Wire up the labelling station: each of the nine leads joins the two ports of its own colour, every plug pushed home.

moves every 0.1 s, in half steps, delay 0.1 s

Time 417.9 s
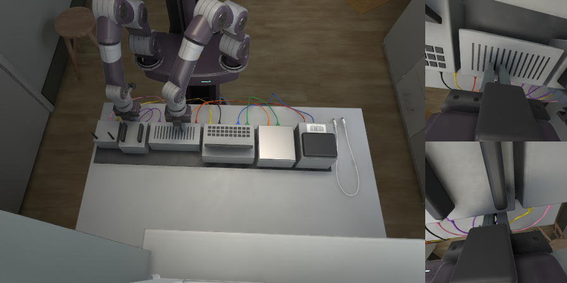C567 R415779392501600502400501504011e422664428 L467767375499599489400500505013e500667425

R496502460
hold
hold
R496502460
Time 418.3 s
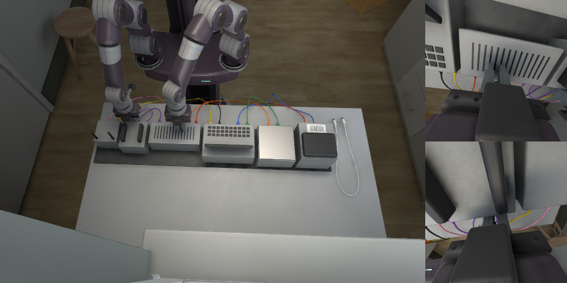C567 R415780392501600504400501504011e422665427 L467767376500599488400500505013e500668425

R496502458
R496500458
hold
hold
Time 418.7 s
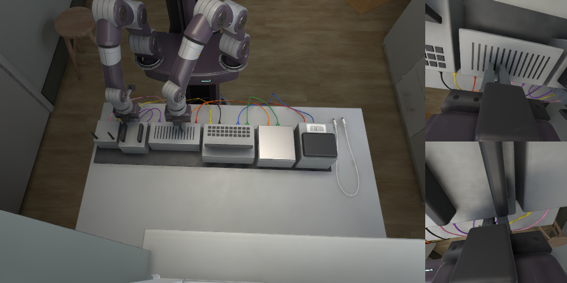C567 R415780391501600504400501504011e422665426 L467767376499599488400500505013e500668425

hold
R497498480
R498498494
R498498498
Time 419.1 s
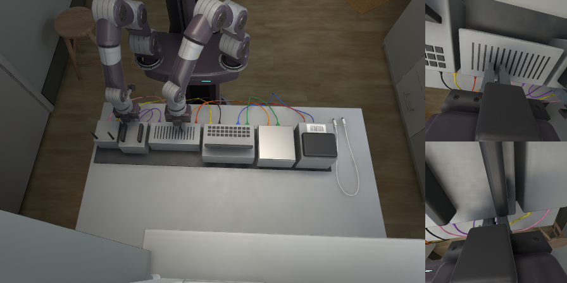C567 R415780391501600501400501504011e422665427 L467767376500599489400500505013e500667425

hold
hold
R498498498500500502513 L504528508
L504514506
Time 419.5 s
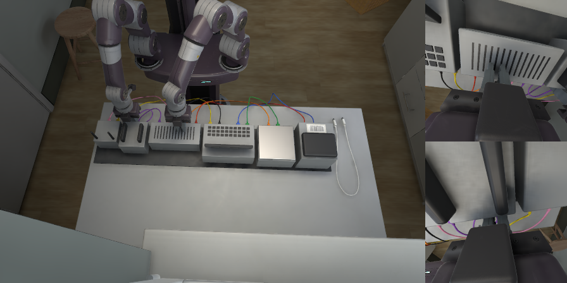C567 R415780391500600500400500504019e422664428 L467767376500600490400500504013e500667425

R500498498 L504496508
L505478520
L502464536
L503464562
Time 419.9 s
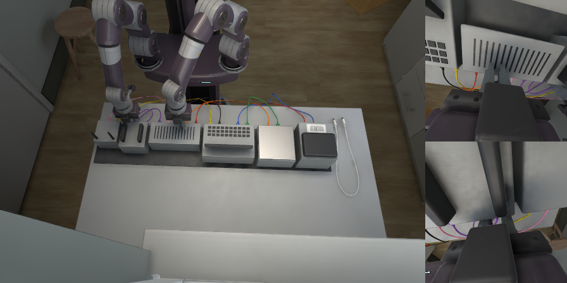C567 R415780390500600500400500504024e422664428 L468763379500600491400500504012e503665430

L504470576
L503476568
L502484548
L501492526
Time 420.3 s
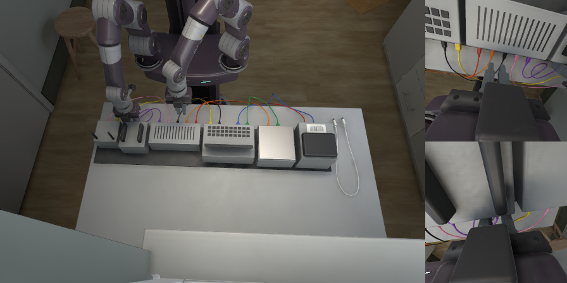C567 R415780391500600500400500504024e422664428 L468758393500600490400500504012e507660440

L500498510
hold
hold
hold
hold
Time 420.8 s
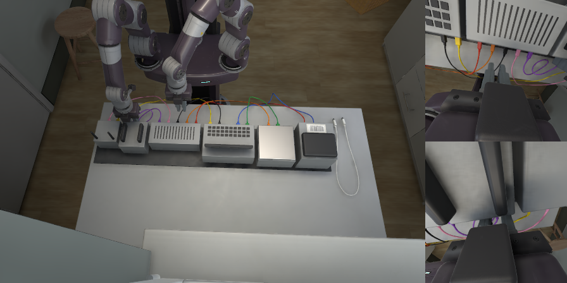C567 R415780391500600500400500504024e422664428 L468758394500600491400500504012e508660440

R502498504
hold
L502500502
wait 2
R500480504 L514500501500490500518
R502458508500500500523 L530502503500478502500
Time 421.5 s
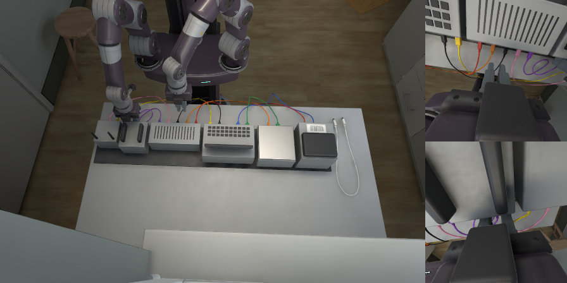C567 R415779391500600500400500504024e423663430 L469758394500600491400500503015e508660441

R510438508498500498500 L540502504500468504500
R520428505498500496500 L546502504502464502500
R536436496495498486500e508488532 L548502502502462502500e516490505
R553448487491494474500e506488536 L548502502500462502500e516488507
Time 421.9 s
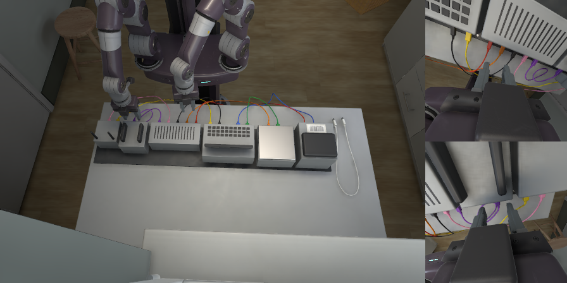C567 R418766392502600499400502504047e425658441 L477758394500600492402498479030e512659442

R563458481488494469500e503494528 L546504502500462502500e514490509
R569462479486494467500e503498520 L548504504502462502500e516494509
R571462477486494465500e503498512 L548502502502462502500e514496509
R571460477486494465500e500496508 L548502502500462502500
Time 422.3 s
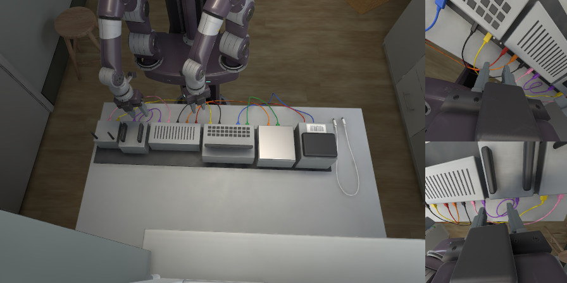C567 R431757388524597491403524499047e426657446 L488759394499600493412496453030e516657444

R569460477484494467500 L546502502500462502500
R569462477484494467500 L546502502500462500500
R569460477484494467500 L546504502502462500500
R567460479484494467500 L546502502502462502500
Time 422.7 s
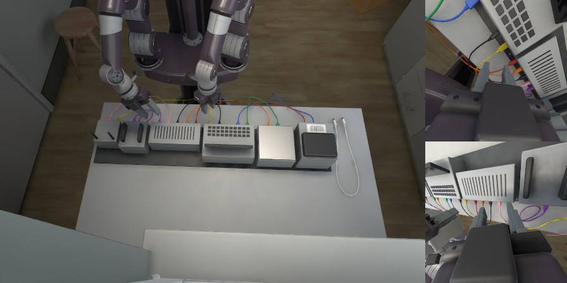C567 R446749382547587483412546491047e427657447 L498760394500600493429495429030e519656446

R567460479484496467500 L548502502500462502500
R563460479485496469500 L548502504500464500500
R551468484487496475500 L546504504502462500500
R533478488491498482500 L546504502502462500500
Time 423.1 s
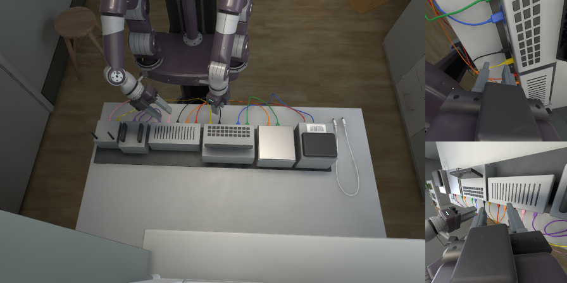C567 R459741378565572476424563482047e427657446 L508760395499600494452495413030e521656448

R518488493495498488500 L546502502500462500500
L546502502500464500500
L546502502502464502500
L546502502502462502500
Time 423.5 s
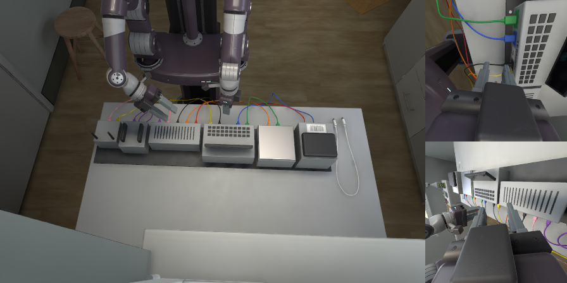C567 R462739377570567475429567480047e427658445 L518761395500600495479495402030e523656448

L546502502500462500500
L548504502500462500500
L548504502502462500500
L546502500502462500500
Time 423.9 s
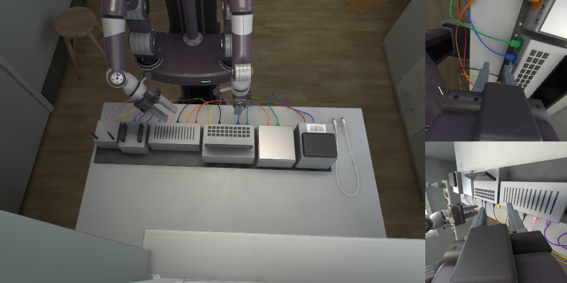C567 R462739377570567474429567480047e427658445 L527762395499600496504496400030e524656448

L546502500502462500500
L546502502500464498500
R500498502 L548502502500464498500
L546502502502462500500
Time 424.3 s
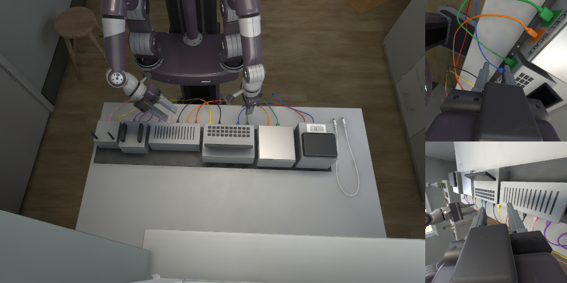C567 R463739377570567474429567480047e427658445 L538763395500600497535497406030e527657445

L546502500502462500500
L546502500500462500500
L548502502500462500500
L548502502502462500500
